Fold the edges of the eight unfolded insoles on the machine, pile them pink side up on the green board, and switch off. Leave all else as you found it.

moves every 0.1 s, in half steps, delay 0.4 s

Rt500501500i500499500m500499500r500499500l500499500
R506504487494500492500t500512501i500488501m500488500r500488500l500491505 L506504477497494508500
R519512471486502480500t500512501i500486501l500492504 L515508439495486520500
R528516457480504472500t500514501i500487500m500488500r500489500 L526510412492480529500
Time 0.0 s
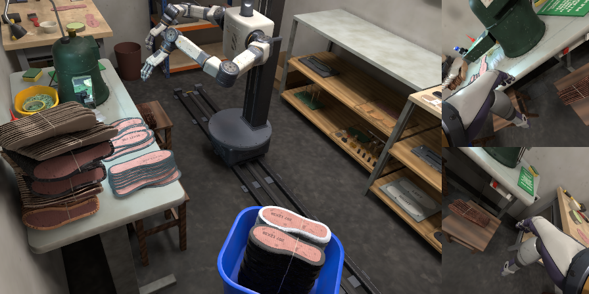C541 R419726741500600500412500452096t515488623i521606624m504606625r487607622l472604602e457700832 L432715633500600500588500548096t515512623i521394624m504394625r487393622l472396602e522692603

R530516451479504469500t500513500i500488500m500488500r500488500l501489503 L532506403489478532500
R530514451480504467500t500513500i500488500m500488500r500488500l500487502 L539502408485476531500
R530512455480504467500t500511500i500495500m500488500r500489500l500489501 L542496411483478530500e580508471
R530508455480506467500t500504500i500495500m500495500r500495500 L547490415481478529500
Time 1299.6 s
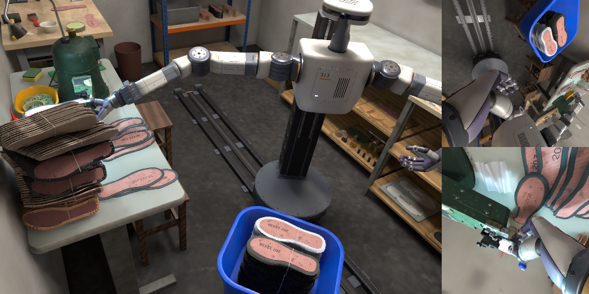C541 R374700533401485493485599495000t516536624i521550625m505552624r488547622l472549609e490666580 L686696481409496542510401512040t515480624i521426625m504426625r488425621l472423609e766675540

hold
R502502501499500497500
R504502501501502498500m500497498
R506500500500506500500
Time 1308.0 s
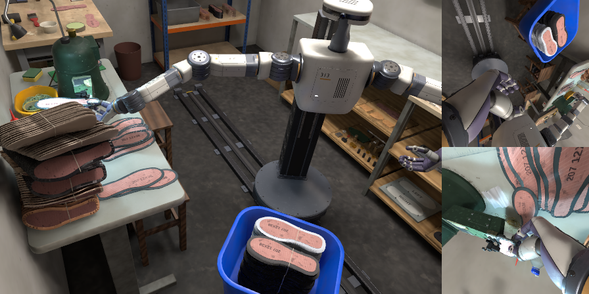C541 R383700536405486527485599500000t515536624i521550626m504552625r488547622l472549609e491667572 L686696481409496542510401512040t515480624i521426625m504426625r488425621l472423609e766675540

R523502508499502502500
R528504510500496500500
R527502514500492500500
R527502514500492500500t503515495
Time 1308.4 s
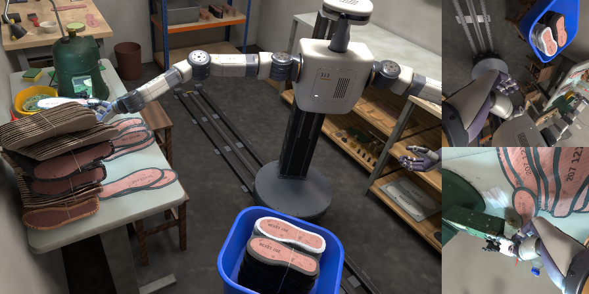C541 R384700536405486528485599500000t515536624i521550626m504552625r488547622l472549609e491667572 L686696481409496542510401512040t515480624i521426625m504426625r488425621l472423609e766675540

R526500516500490500500m501497498
R528504518500486500500
R528502523500480500500
R528504524500478500500m500499500
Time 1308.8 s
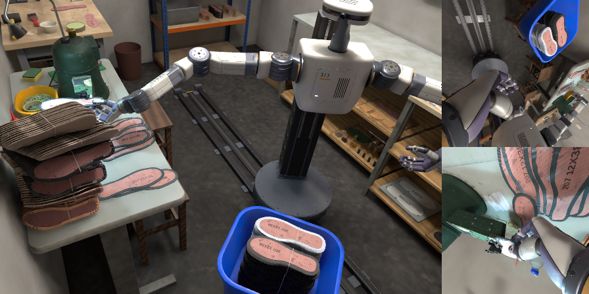C541 R389700538405485527485599500000t515536624i521550625m504552625r488547622l472549609e490666580 L686696481409496542510401512040t515480624i521426625m504426625r488425621l472423609e766675540

R525500526500480500500m500497499
R526504524500482500500m500499500
R525500519500486500500m500497498
R526504516500490500500m500499499
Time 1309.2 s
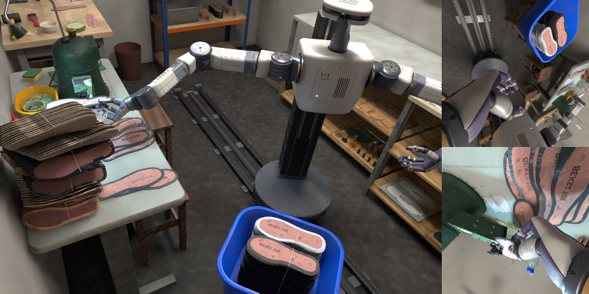C541 R394700541403485517485599498000t515536624i521550626m505552624r488547622l472549609e492665592 L686696481409496542510401512040t515480624i521426625m504426625r488425621l472423609e766675540

R523502512500494500500m500498499
R524504510500496500500e510504527
R521500505i499493497
R522502503500502500500
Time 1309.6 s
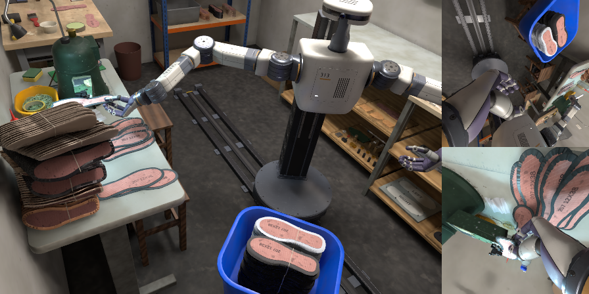C541 R399700546401485504485599496000t515536625i521550626m505551624r488547622l472549609e496663606 L686696481409496542510401512040t515480624i521426625m504426625r488425621l472423609e766675540

R520500498500506500500
R522502493500508500500
R520500490500512500500
R521502488500514500500
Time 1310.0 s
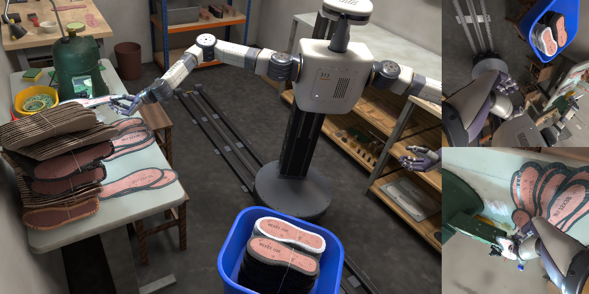C541 R404701547401485501485599496000t516537624i521551626m504552625r488547622l472549609e497664610 L686696481409496542510401512040t515480624i521426625m504426625r488425621l472423609e766675540

R519502483500516500500
R517502481500518500500
R518502479500518500500
R517500481500516500500
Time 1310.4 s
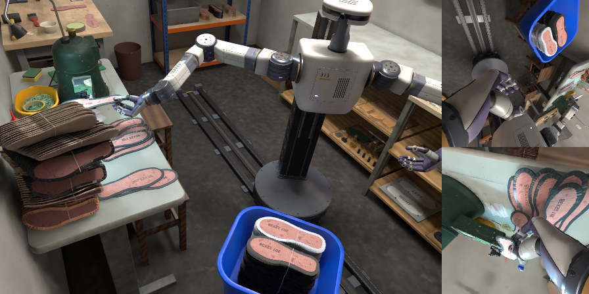C541 R408700546401485508485599497000t516537624i521551626m504552625r488547622l472549609e496664608 L685696481409496542510401512040t515480624i521426625m504426625r488425621l472423609e766675540

R517500483500516500500
R515498482500516500500
R517502483500516500500
R516500484500514500500
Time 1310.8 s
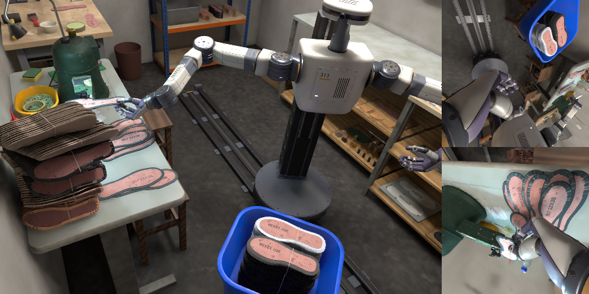C541 R411701543403485519484599499000t516537624i521551626m504552625r488547622l472549609e494664601 L685696481409496542509401512040t515480624i521426625m504426625r488425621l472423609e766675540

R517502487500512500500
R515498493500510500500
R517502495500506500500
R515500501500504500500
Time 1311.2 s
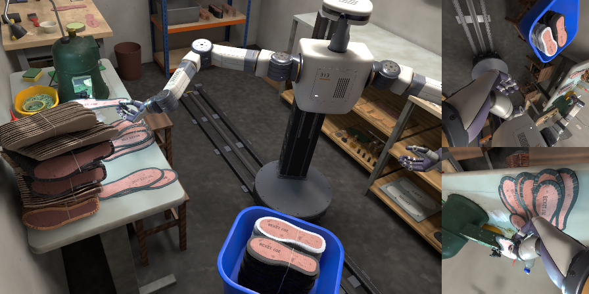C541 R414701541405485528484599500000t516537624i521551626m504552625r488547622l472549609e493665596 L685696481409496542509401512040t515480624i521426625m504426625r488425621l472423609e766675540

R516502503
R514498507
R517500506m500496498
R516500508
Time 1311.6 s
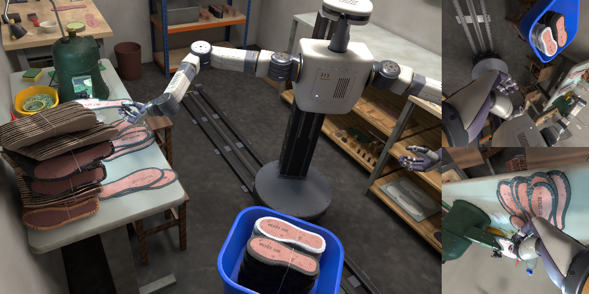C541 R417701539407485534485599501000t515537624i521551626m504553625r488547622l472549609e492665592 L685696481409496542509401512040t515480624i521426625m504426625r488425621l472423609e766675540

R517502506500498500500
R514500509
R516500510499496502500
R514500509
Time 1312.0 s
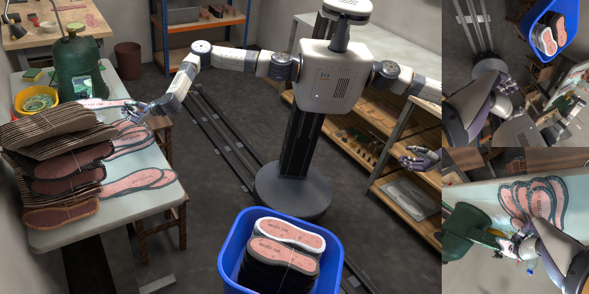C541 R420701540407485535485599502000t515537624i521551626m504552625r488547622l472549609e492665594 L685696481409496542509401512040t515480624i521426625m504426625r488425621l472423609e766675540

R515500505
R514500503501502498500
R515500501
R514500503500502500500
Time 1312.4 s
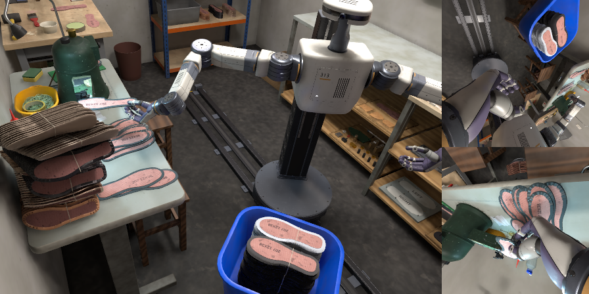C541 R423701542407485534485599501000t515537624i521551626m504552625r488547622l472549609e493664597 L685696481409496542509401511040t515480624i521426625m504426625r488425621l472423609e766675540

R516500503499502502500
R514500503500504500500
hold
R504500499
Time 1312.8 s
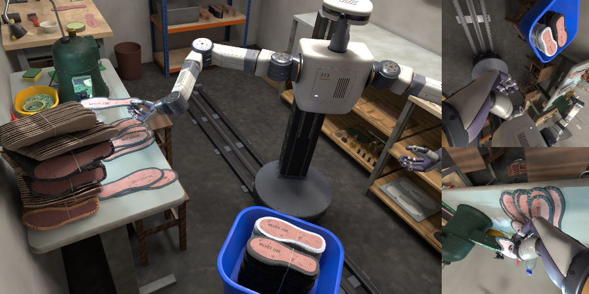C541 R425701543407486533485599501000t515537624i521551626m504552625r488547622l472549609e493664598 L685696481409496542509401512040t515480624i521426625m504426625r488425621l472423609e766675540

hold
hold
hold
hold
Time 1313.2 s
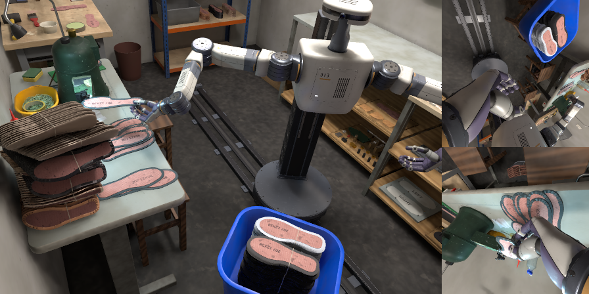C541 R428701543407485535485599502000t515537624i521551626m504552625r488547622l472549609e493664598 L685696481409496542509401512040t515480624i521426625m504426625r488425621l472423609e766675540

hold
hold
hold
hold
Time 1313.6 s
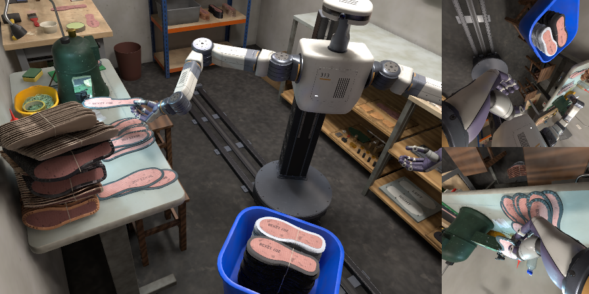C541 R428701543407485535485599502000t516537624i521551626m504552624r488547622l472549609e493664598 L686696481409496542510401512040t515480624i521426625m504426625r488425621l472423609e766675540

R515496488
R531494479500502500500e494506487
R545492475e496508486
R550490479
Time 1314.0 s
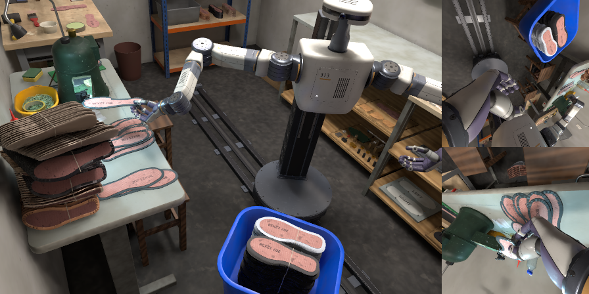C541 R428701543408485535485599502000t516537624i521551626m504552624r488547622l472549609e493664598 L686696481409496542510401512040t515480624i521426625m504426625r488425621l472423609e766675540

R559484482
R565480484499498502500
R559482482500490500500
R546486476501480498500
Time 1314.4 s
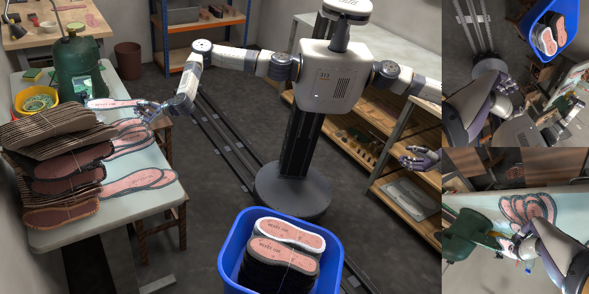C541 R433700540408486536485599502000t516537624i521551626m504552625r488547622l472549609e493665596 L685696481409496542509401511040t515480624i521426625m504426625r488425621l472423609e766675540

R529494466503466497500
R516502455506454496500
R513504450506448496500e507500530
R518506449506444496500e509504535
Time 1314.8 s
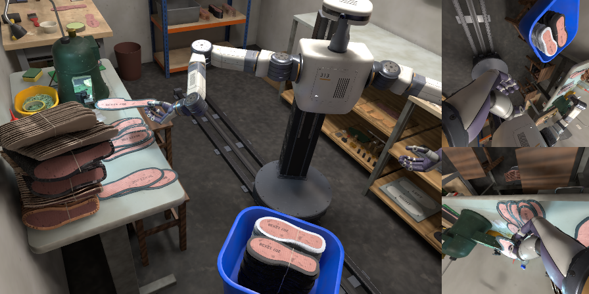C541 R446696536406486531485599501000t516537624i521551626m504552625r488547622l472549609e493665596 L686696480409496542510401511040t515480624i521426625m504426625r488425621l472423609e766675540

R526504450506444496500
R532506450508444496500
R542504451507444498500
R548506453507444498500
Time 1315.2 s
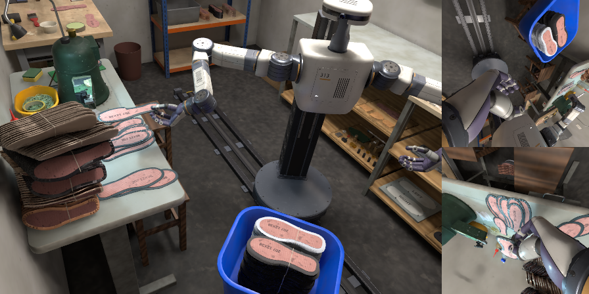C541 R450696525401488500488599500000t516537624i521551626m504552625r488547622l472549609e494665602 L685696480409496542510401512040t515480624i521426625m504426625r488425621l472423609e766675540

R556504456507444498500
R563504460507444498500
R569504465508444501500
R574504469508444501500e517496531
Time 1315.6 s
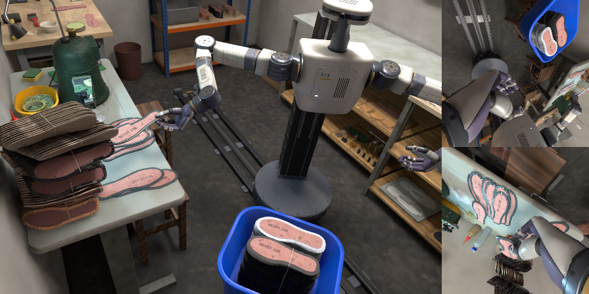C541 R457698514408491463490599500000t516537624i521551626m504552625r488547622l472549609e496663608 L686696480409496542510401511040t515480624i521426625m504426625r488425621l472423609e766675540

R581504473508444503500e517490531
R586506479506444502500t501513495i500494497e518484534
R590506485508444503500e517476529
R586504490506448502500
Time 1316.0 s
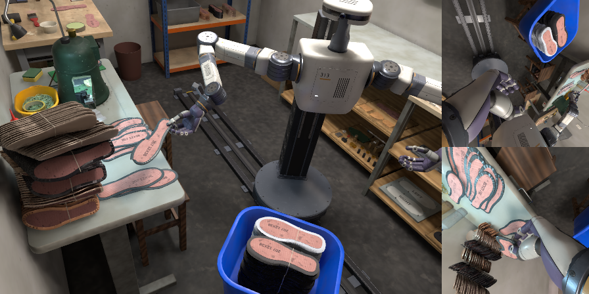C541 R469699506426494434490600502000t516537624i521551626m504552625r488547622l472549609e498662613 L685696481409496542510401511040t515480624i521426625m504426625r488425621l472423609e766675540

R557502494504466501500
hold
hold
hold
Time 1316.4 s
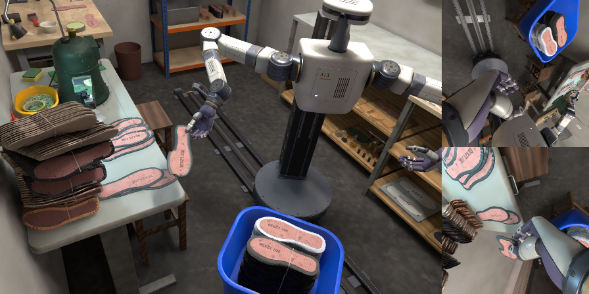C541 R487700500456497410488599503000t516537624i521551625m504552625r488547622l472549609e502659619 L685696481409496542510401512040t515480624i521426625m504426625r488425621l472423609e766675540

R500500500
hold
hold
hold
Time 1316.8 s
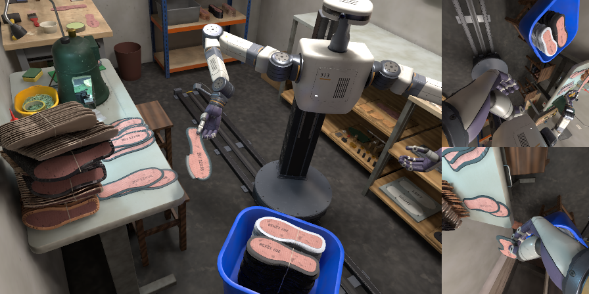C541 R495700499470498405487599502000t516537624i522551625m504552625r488547622l472549609e503657621 L685696481409496542510401511040t515480624i521426625m504426625r488425621l472423609e766675540

hold
hold
hold
hold
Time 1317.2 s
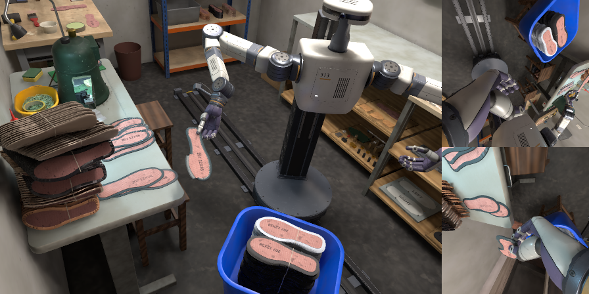C541 R495700499470498405487599502000t516537624i522551625m504552625r488547622l472549609e503657621 L686696481409496542510401512040t515480624i521426625m504426625r488425621l472423609e766675540

hold
hold
hold
hold
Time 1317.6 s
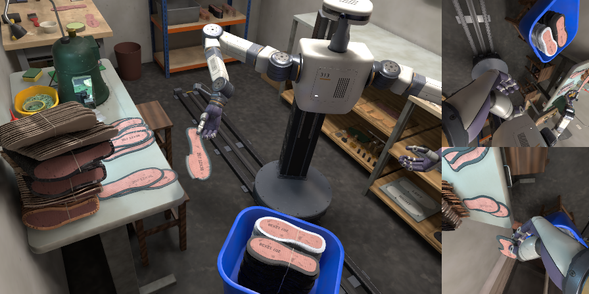C541 R495700499470498405487599502000t516537624i522551625m504552625r488547622l472549609e503657621 L686696481409496542510401512040t515480624i521426625m504426625r488425621l472423609e766675540

hold
hold
hold
Rt501512496i499494498m500495497
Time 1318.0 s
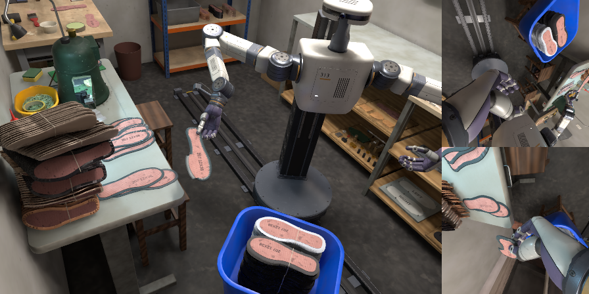C541 R495700499470498405487599502000t516537624i522551625m504552625r488547622l472549609e503657621 L686696481409496542510401512040t515480624i521426625m504426625r488425621l472423609e766675540

hold
hold
hold
hold
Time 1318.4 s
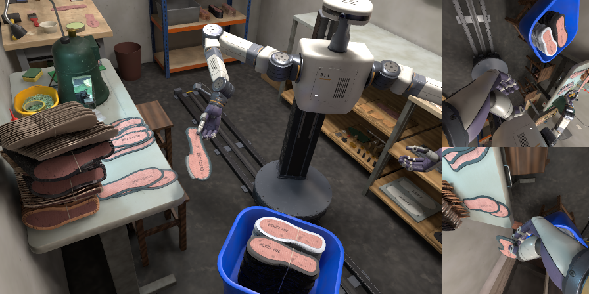C541 R495700499470498405487599502000t516537624i522551625m504552625r488547622l472549609e503657621 L686696481409496542510401512040t515480624i521426625m504426625r488425621l472423609e766675540

hold
hold
hold
hold
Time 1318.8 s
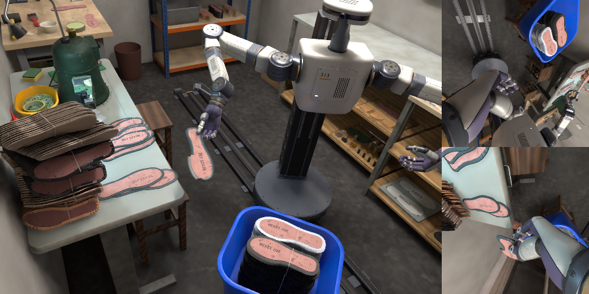C541 R495700499470498405487599502000t516537624i521551625m504552624r488547622l472549609e503657621 L686696481409496542510401512040t515480624i521426625m504426625r488425621l472423609e766675540

hold
hold
hold
hold
